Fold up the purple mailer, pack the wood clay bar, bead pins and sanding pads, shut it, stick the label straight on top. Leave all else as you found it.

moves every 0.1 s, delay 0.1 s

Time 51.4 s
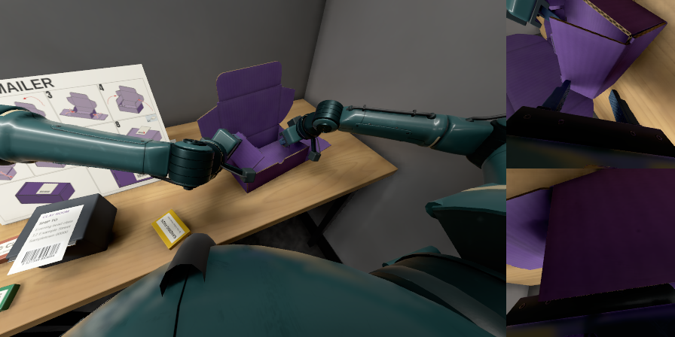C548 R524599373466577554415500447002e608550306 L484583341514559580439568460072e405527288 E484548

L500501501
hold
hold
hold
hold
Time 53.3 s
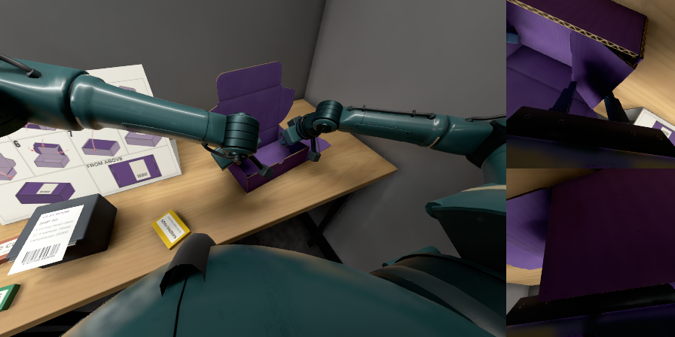C548 R525599373466577554415500447003e608550306 L484591343481579558418519446051e429521295 E484548

L500514499492500512500
L499513499494500508478
L496510498497500504500
L496505498499501501477
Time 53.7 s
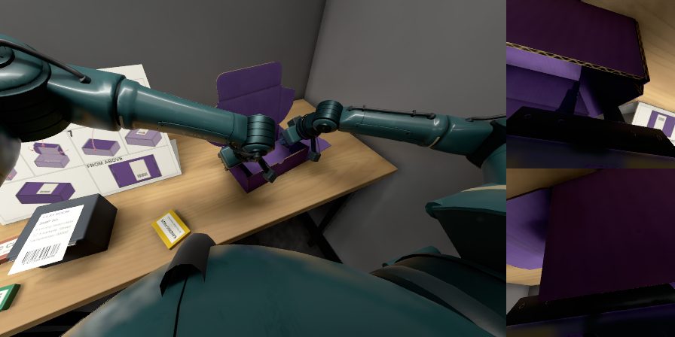C548 R525599373466577554415500447003e608550306 L483596342467581549417500445032e435522296 E484548

L496502498
L497500499500500499490
L497502499500500499491
L497504499
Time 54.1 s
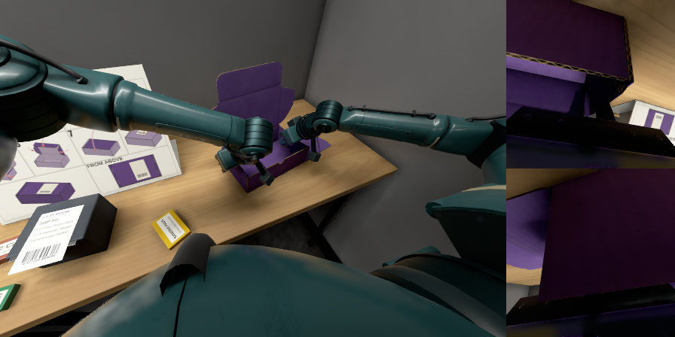C548 R524599373466577554415500447003e608550306 L482596341468581550416500445018e433522296 E484548

L497509500
L498512500
L499512501499500500493
hold
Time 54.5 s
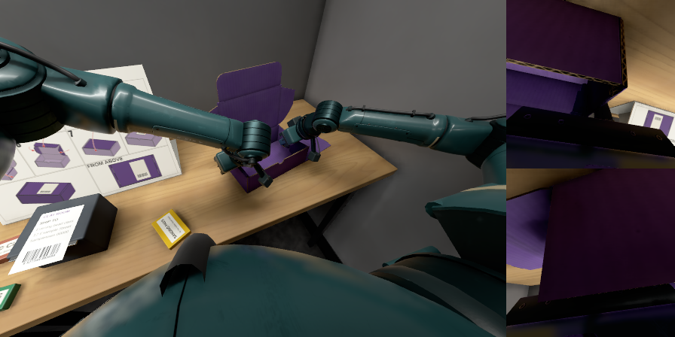C548 R525599373466577554415500447002e608550306 L481597341467580550416500445011e433523296 E484548

hold
hold
L501508502
L501513502
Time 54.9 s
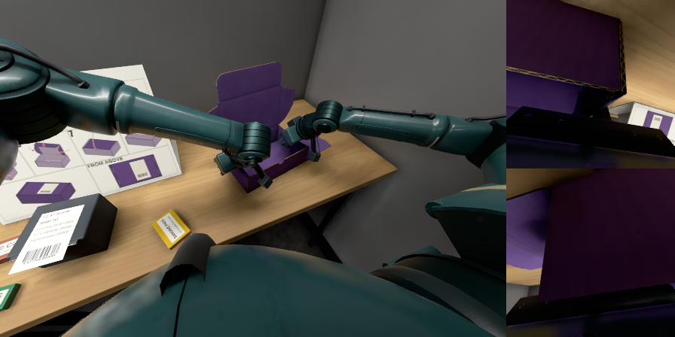C548 R525599373466577554415500447002e608550306 L481597341467580550416500445009e433523296 E484548

L501518502
L501518502499500499504
hold
hold
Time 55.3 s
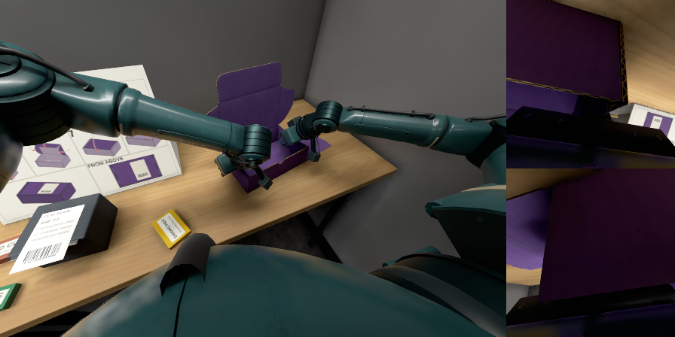C548 R525599373466577554415500447003e608550306 L481599341467580550417500445009e433524297 E484548

hold
hold
hold
L501514502500501500505
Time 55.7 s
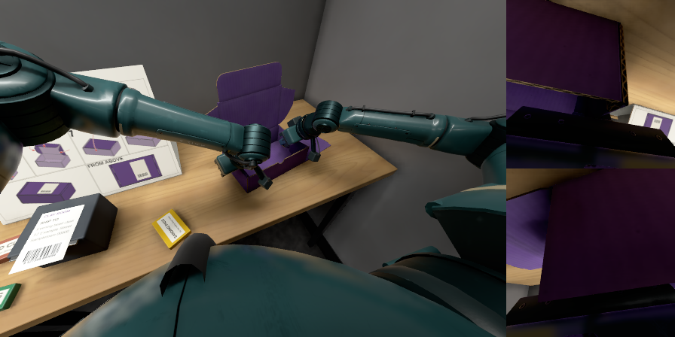C548 R525599373466577554415500447003e608550306 L481599341467580549417500445009e433524297 E484548

L501515502
hold
L501515502500501500500
hold
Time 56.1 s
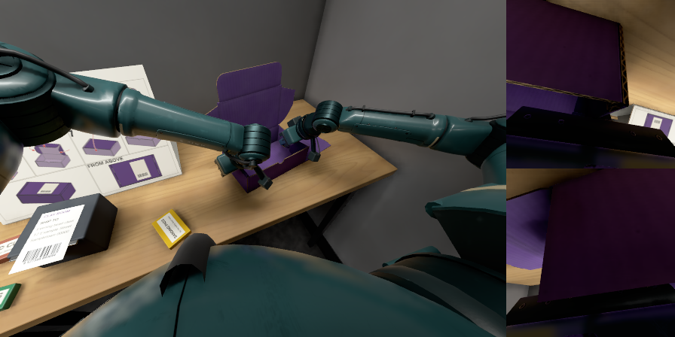C548 R525599373466577554415500447003e608550306 L481599341467581549417500445009e433524297 E484548

hold
L501514502501501500505
hold
hold
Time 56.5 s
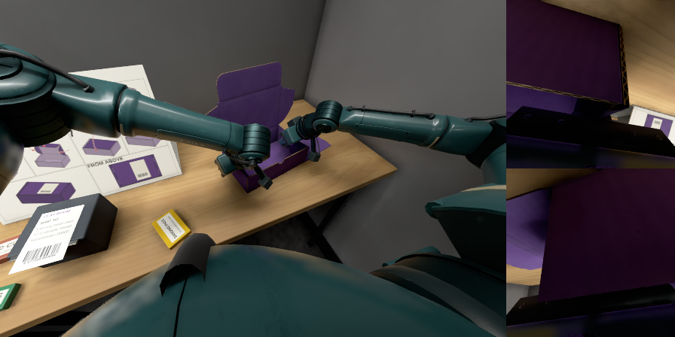C548 R525599373466577554415500447003e608550306 L481600341468582548417500445010e433524297 E484548

hold
L500512502501501501510
L500512502501501501506
hold
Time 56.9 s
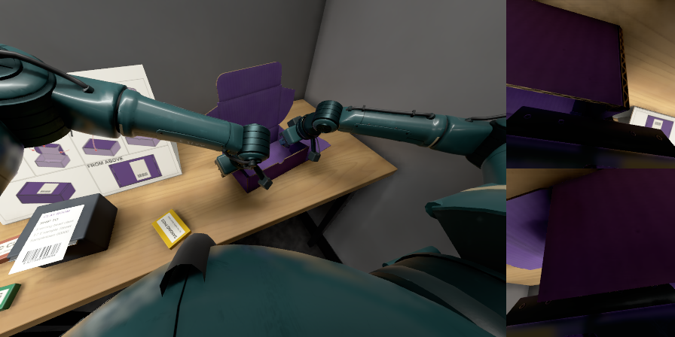C548 R525599373466577554415500447003e608550306 L481600340469582548416500445019e433524297 E484548

hold
L499512503
L499514503
L499515503
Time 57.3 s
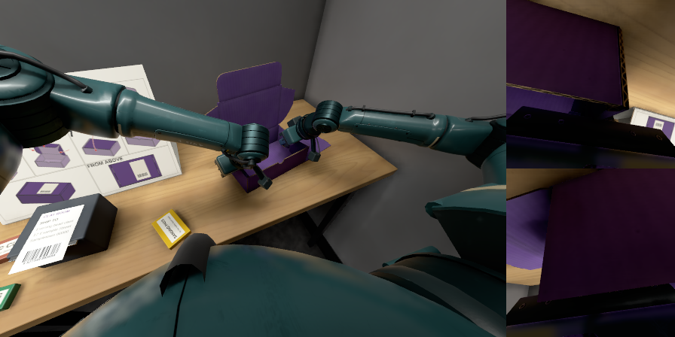C548 R525599373466577554415500447003e608550306 L482600341469582548416500445015e432525297 E484548

hold
R500509499 L499512503
R500504499 L498508503
R500502499 L498503503
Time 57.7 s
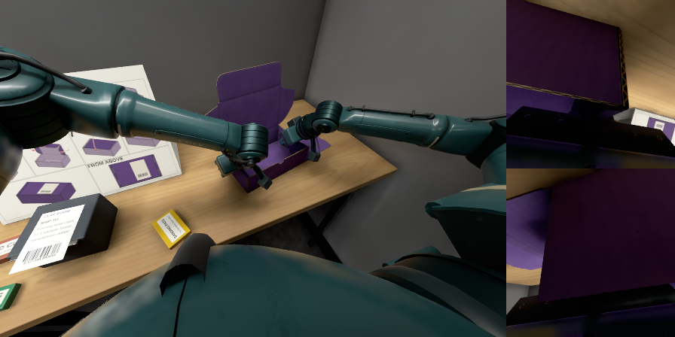C548 R525599373466577554415500447003e608550306 L482600340470583547416501446015e432524297 E484548

L498498503
R495501496 L494497500
R487501491 L486498494503499502500
R478502486 L478500487
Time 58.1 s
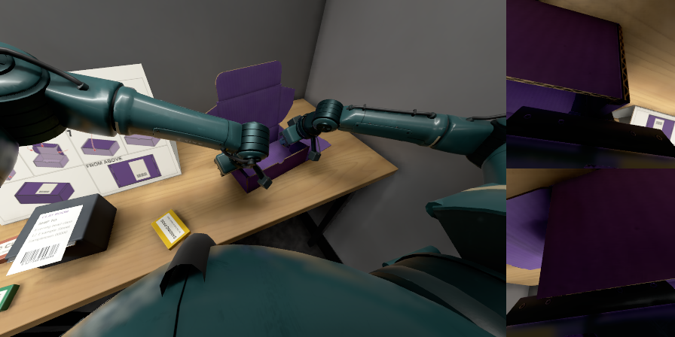C548 R523599372466577554416500446002e607550306 L480599339468582548416499446015e430523296 E484548

R472502482 L473500484
R472502482 L473501484
R476502485 L476501486
R483502489502500501521 L483503490
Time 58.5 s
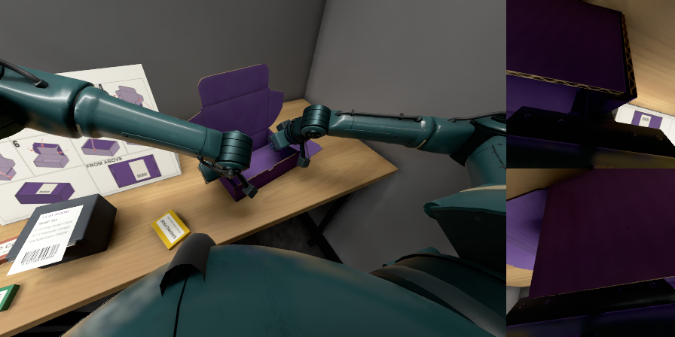C548 R513599365466577554416500446002e602552311 L470599333468581549416500445015e421520293 E484548

L492506495
L498508499
L499510500
R503496498500500499500 L499511500
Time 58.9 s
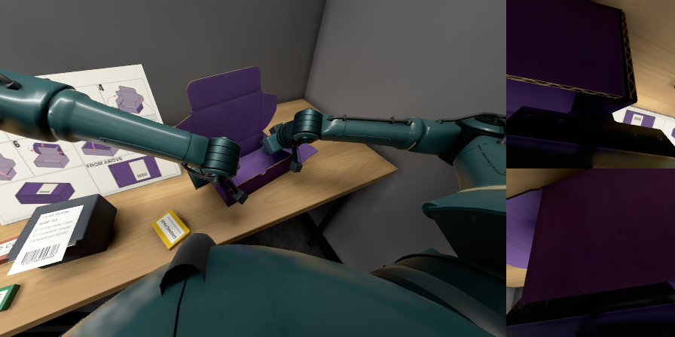C548 R510599363465576555416500446024e601553312 L467600331468581549416500445015e419520292 E484548

R506483494499500499500
R512469493496500497500e506481497
R517460493489500493500
R525462499485500490476
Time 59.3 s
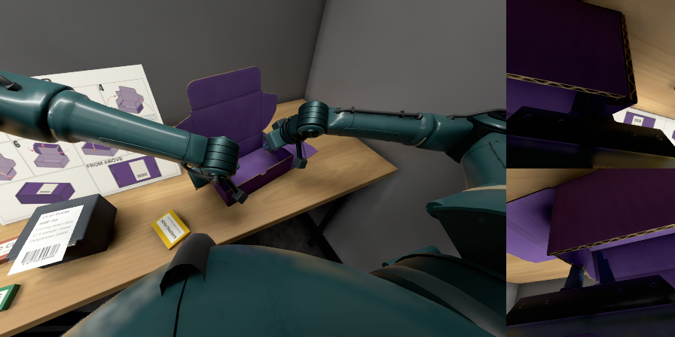C548 R513590360468580551416501446023e603546311 L467600331469582548416500445015e418520292 E484548

R533471509483500489500
R540481518482500489500
R542490523482500489500
R543499526483500488500
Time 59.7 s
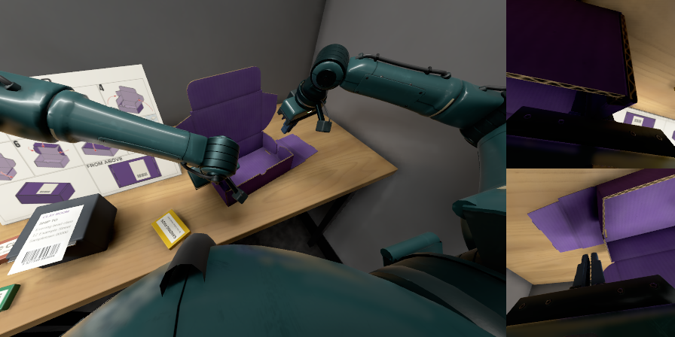C548 R528578364481593530416500446000e602540312 L467600331469582548416500445015e418520292 E484548

R543508527483500488500
R539518525484500489500
R534528523487500491500e484502511
R525539517491500493500
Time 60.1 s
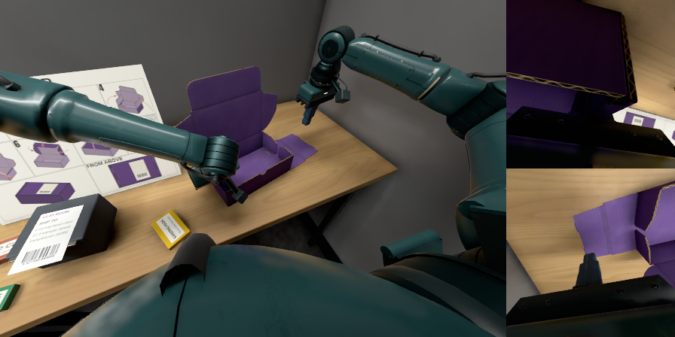C548 R545583375495600507416500445000e596540317 L467600331469582548416500445015e419520292 E484548

R514546509
R504542504
R501529502
R500517501
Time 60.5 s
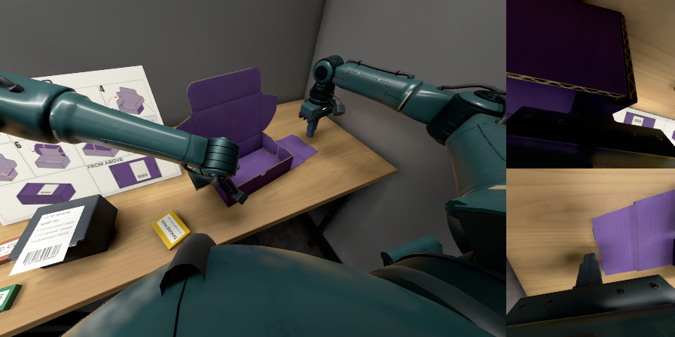C548 R550600378500600501416500445000e594546317 L467601331469582548416500445015e419521293 E484548

R500513501
R500509501
R500507501
hold
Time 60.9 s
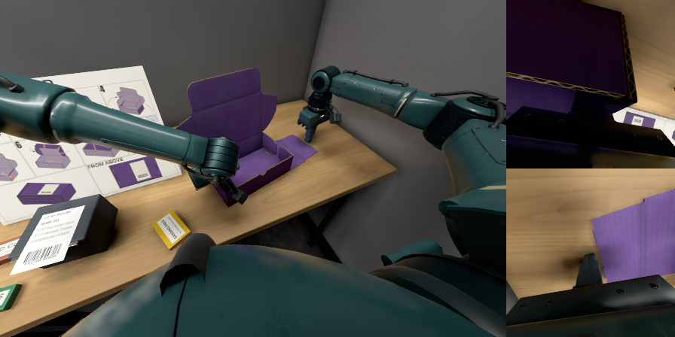C548 R550603379500600501416500445000e594547318 L467601331469582548416500445015e419521293 E484548

hold
R496506501
R492504500
R489504499
R488502497
R490497497
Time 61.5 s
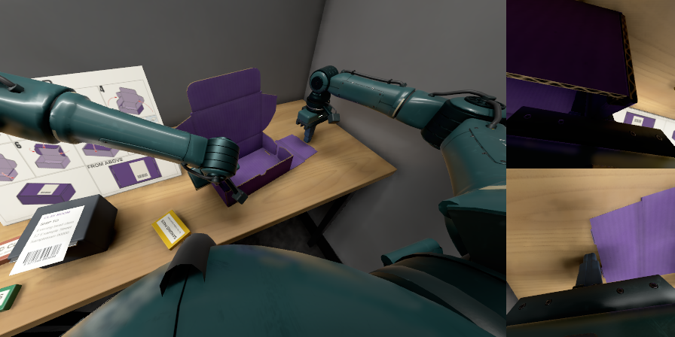C548 R548603378500600502416501446000e593547318 L467601331469582548417500445015e418521293 E484548

R494491498
R494485497
R491483496e500490501
R487481493499500501500 Le506503502
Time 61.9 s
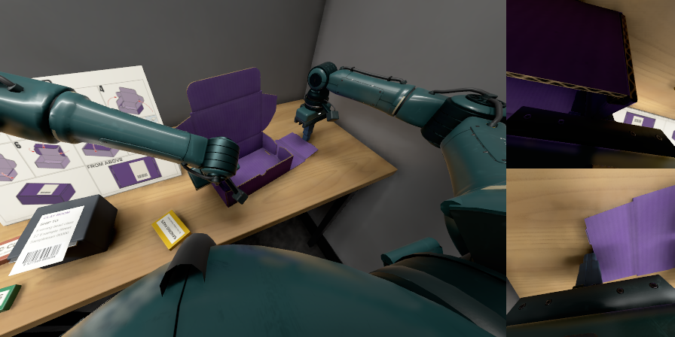C548 R547599377501600502416502446000e593545318 L467600331469582548417500445015e418521292 E484548

R483479490
R477482486
R474489484498499502500
R477500486494499508500
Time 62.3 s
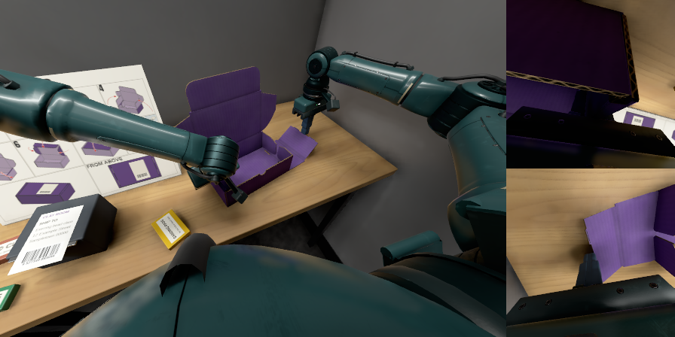C548 R541589374501600502416502446000e592540319 L467600331469582548417500445016e418520293 E484548

R484511490490498514500
R489519494488497517500
R493512497488498517500
R494512497490498514500
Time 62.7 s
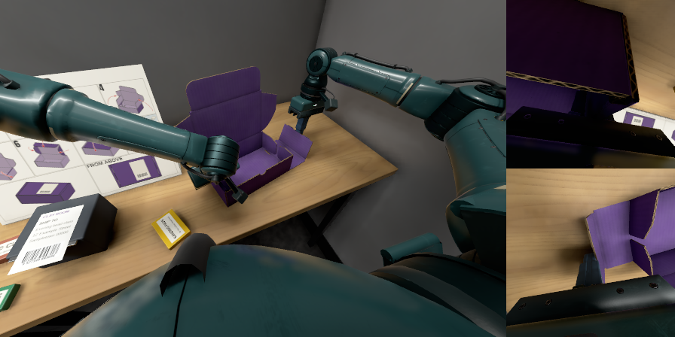C548 R536592370483598489419479445000e593545318 L467600331469582548417500445016e419520292 E484548

R496515498494499510500
R497518498499499502500
R496523497504499493500
R496526497508499486500
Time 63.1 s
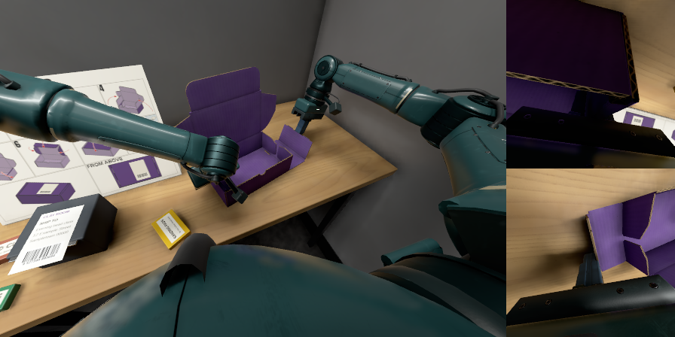C548 R535594370473595484423468445000e593547319 L467600331469582548417500445016e419520293 E484548

R497530498510500483500
R497534498510500482500
R497510500511500486500
R495504498507499491500
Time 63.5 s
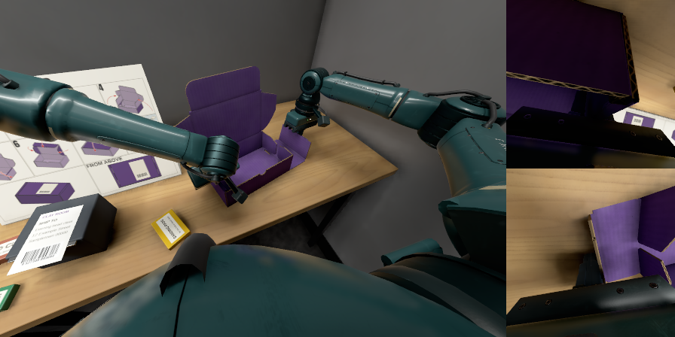C548 R534602369494600498418494443000e592547319 L467600331469582548417500445016e419520292 E484548

R493502496502499497500
R493498496501500502500
R494493497501500506500
R494488498501500511500
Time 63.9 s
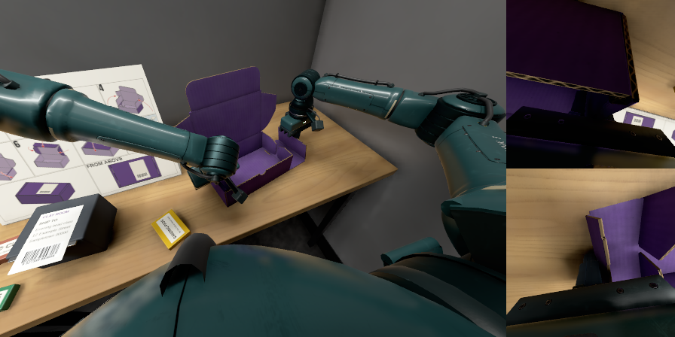C548 R533602368498600503418500443000e592547318 L467600331469582548417500445016e419520292 E484548

R492485497500500515500
R489485496498501519500
R486486495497501521510
R484488494496502521509
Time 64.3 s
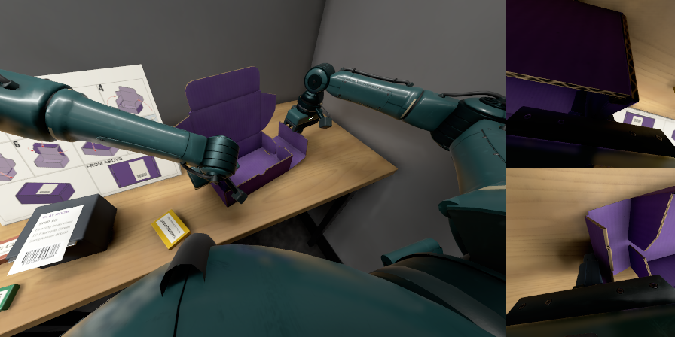C548 R531596368477597503419482444000e599547314 L467600331469582548417500445016e418520292 E484548

R483488493496502521526
R483491494496502521500e512504489
R487492498497503521540e512504489
R493492502497505520500
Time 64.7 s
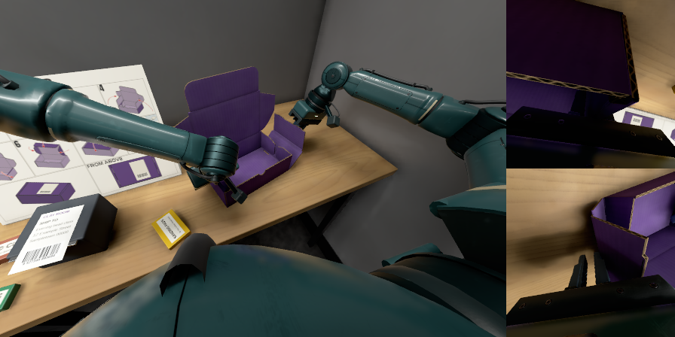C548 R527591366450587500426457447023e604549309 L467600331468582548417500445016e419520292 E484548

R495493503497506520540
R492493502498507520500
R489496499498507518531
R484496495499507515500
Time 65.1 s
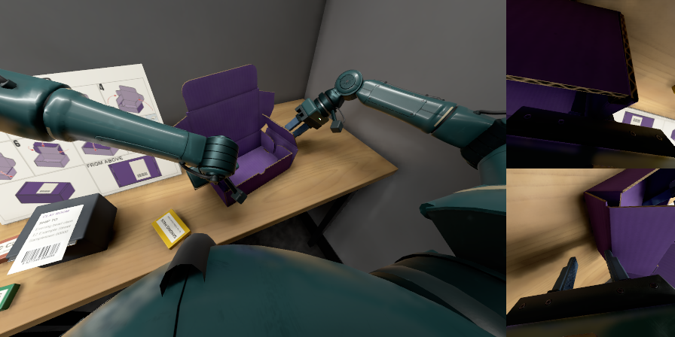C548 R524587366428569503437436455059e609552304 L466600331469582548416500445016e418520292 E484548

R479495492500506512511
R477494490503505507500
R473494487505504502500
R471496484505502499500
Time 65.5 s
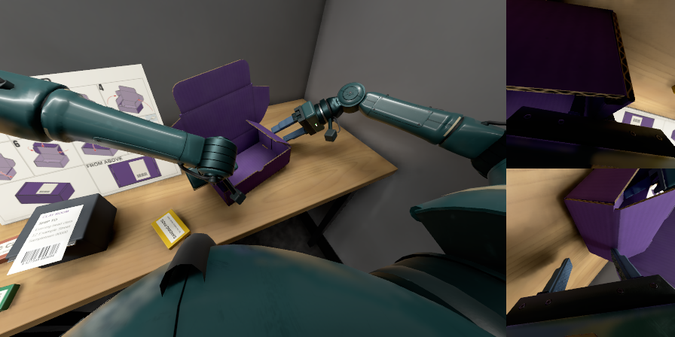C548 R517584364419558513443429459071e611552301 L466600330469582548416501445018e417520292 E484548

R471500481504500498500
R474505481
R478510481499494497503
hold
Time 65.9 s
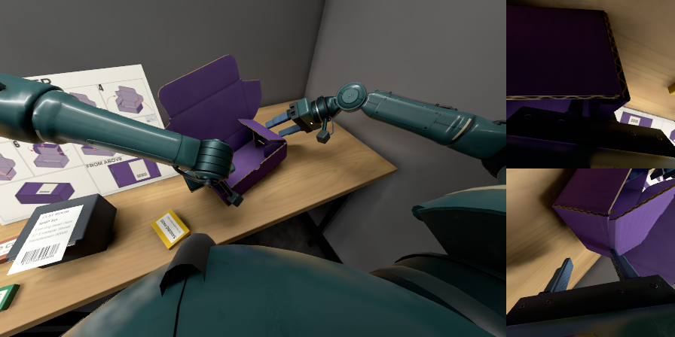C548 R514580364420556523440431460069e612551300 L465600329470582549416502445021e416520292 E484548

hold
R481514483 L506508508501500503504
hold
L506508508501500503490
hold
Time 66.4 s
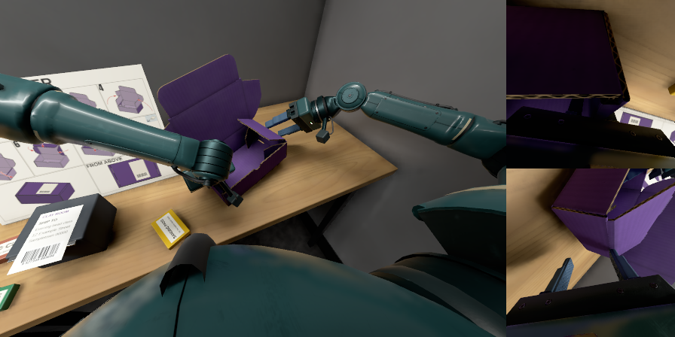C548 R513580363420556522440430460067e612551300 L465600329470582549416502445022e416520291 E484548

hold
hold
R486512487
R491511491 L507508508500501504505
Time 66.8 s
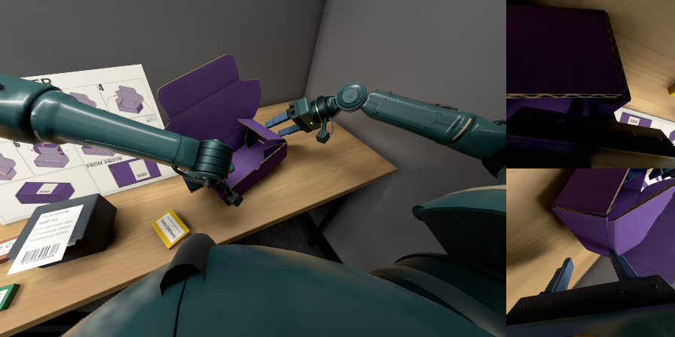C548 R514580364420556522440430460068e612551300 L465600329470582549417502445020e416520292 E484548

R496510495
R499510497e497498504 L506508508501501503500
R502512499 L505508507
R503514501
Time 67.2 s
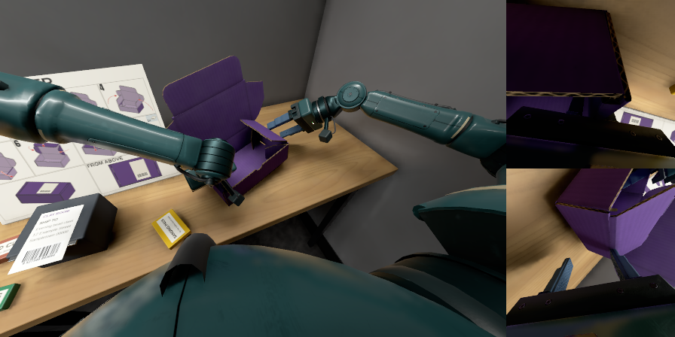C548 R516582364420557519441431458070e612551301 L466600330470582549416502445020e417520292 E484548

R504517502
R505517502500498498505
R507516503499498498500
R509515504499497498525
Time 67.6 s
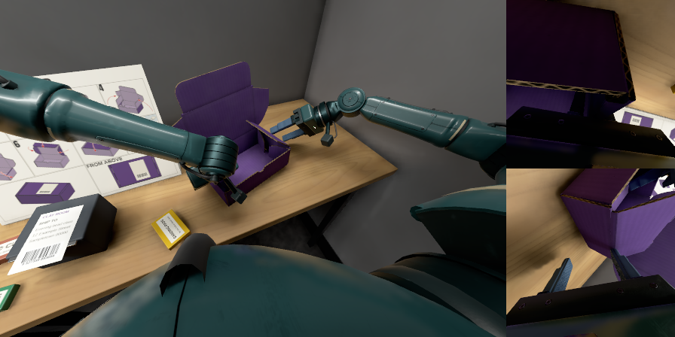C548 R519587366420558518441431458075e612552300 L466600331468582547417500444018e418520292 E484548

R513512508498496497500
R519507511496495496500
R526496515495495496500
R528485516494494497500
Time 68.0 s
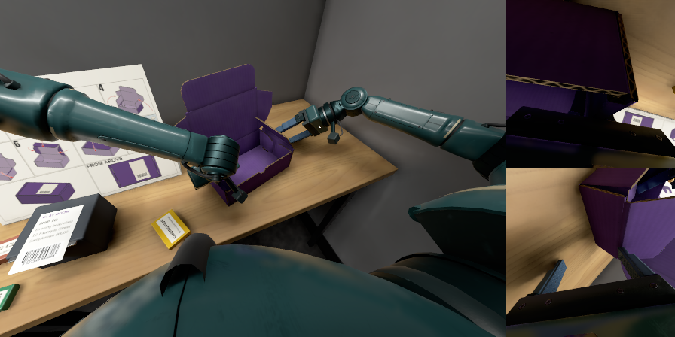C548 R527589370422562510441432458096e611553302 L467600331468582547417500444016e419520292 E484548

R519473510494494498500
R506468502494494498500
R494473495496497498500
R488482492498499499500
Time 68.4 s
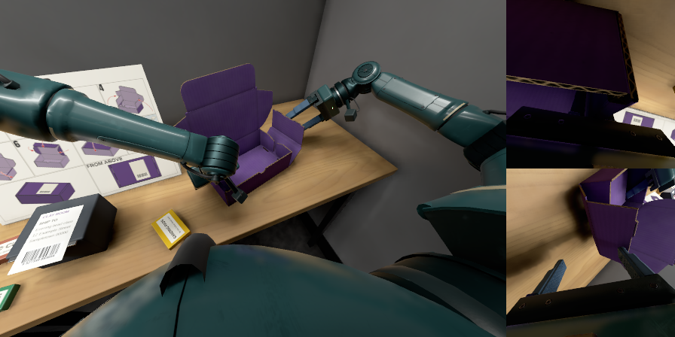C548 R531577371423564499442430458096e608550306 L467600331468582548417500445016e419520292 E484548

R491492494
hold
hold
hold
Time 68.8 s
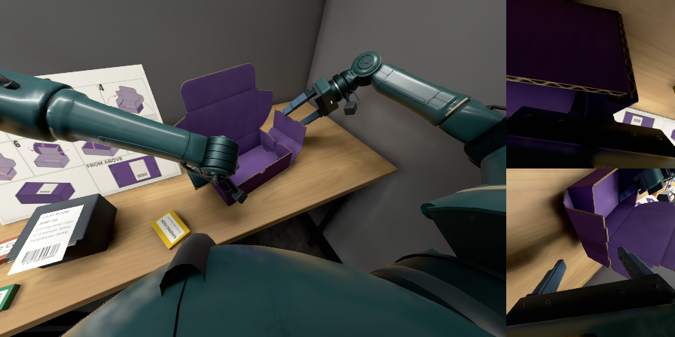C548 R528574369423564499442430458096e608550306 L467600331468582547417500445016e419520292 E484548

hold
R500502501
R500503502
hold
hold
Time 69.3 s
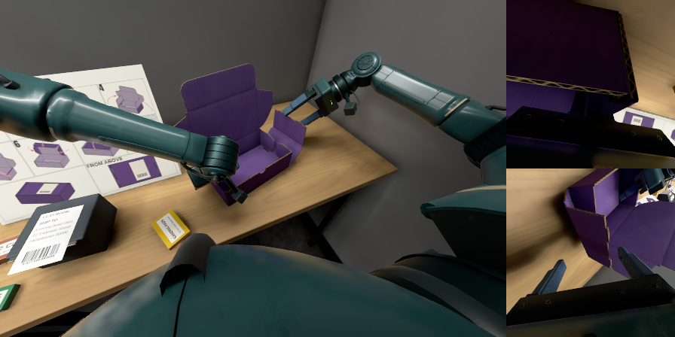C548 R528575370423564499442430458096e608550306 L467600331468582548417500445016e419520292 E484548

R499501501
hold
R500500503500499500480
R504498510
R507497516500499501478
R507507514501501502500
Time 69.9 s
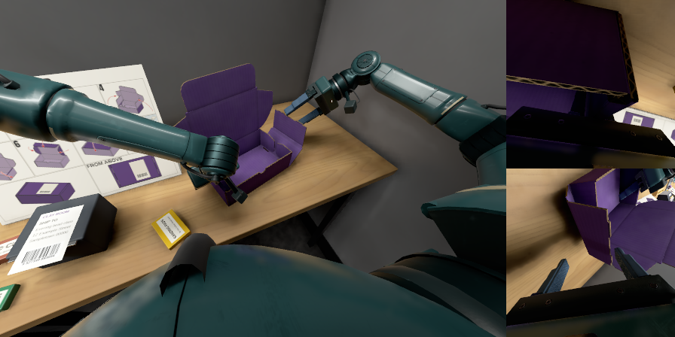C548 R530574373423564498443430458076e606550308 L467600331468582548417500445016e419520292 E484548

R503518508502502502500e502502498
R496521501502503502500e505502495
R489515495502503502500e505503495
R483507489502503501500
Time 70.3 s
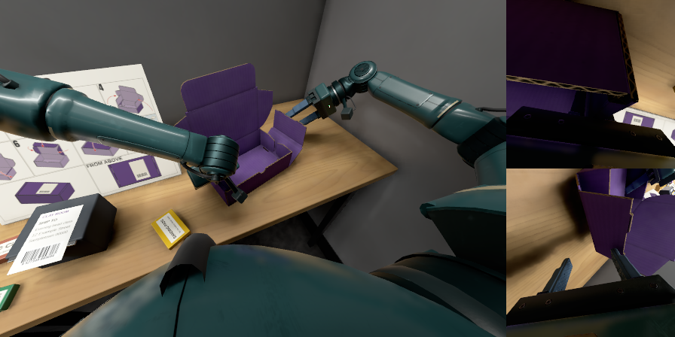C548 R529581374421561503444429458072e607551306 L467600331468582547417500445016e419520292 E484548

R478499487502502501500
R476496486503502501500
R476498485503502501500
R477500485503503500500
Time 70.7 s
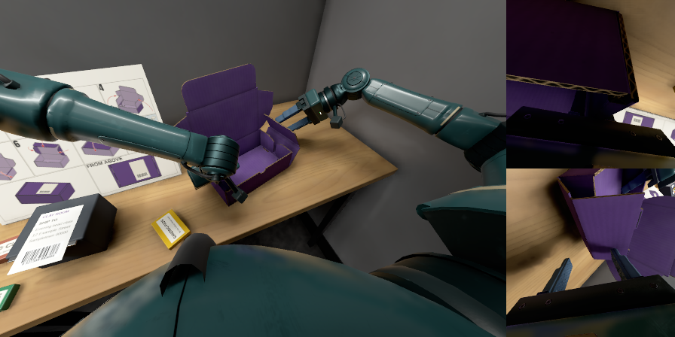C548 R519580368420560508443430457072e609551304 L467600331468582547417500445016e419520292 E484548

R478501486503503500500
R480503487503502500500
R482505488502501500500
R484506490501501500500
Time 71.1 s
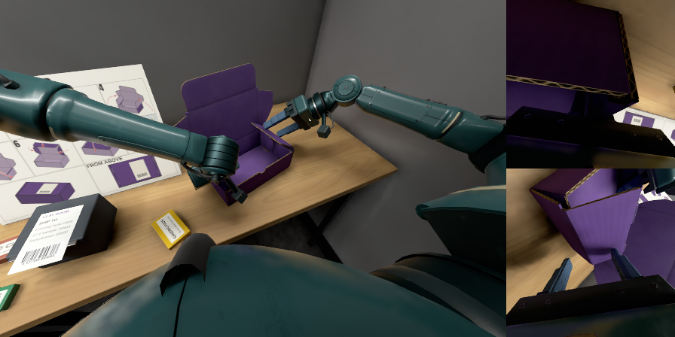C548 R511581362421560513442432456072e609551304 L467600331468582548417500445016e419520292 E484548

R487506491
R492505494
hold
hold
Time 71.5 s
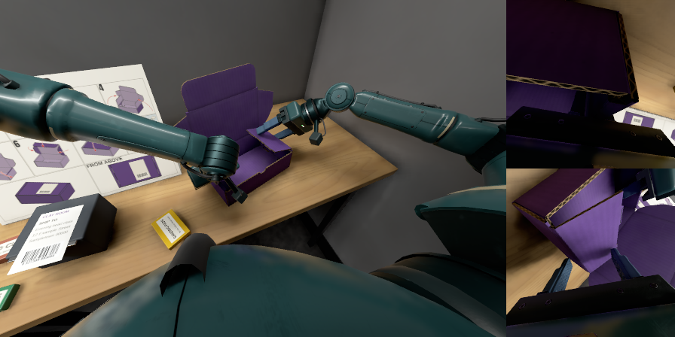C548 R507582359421559514441432456072e609552304 L467600331468582547417500445016e419520292 E484548

R499501501
R499502501501500499483 L499508501
R498505503504500494500 L499502501
R496508504509500488500 L500497500502500502500
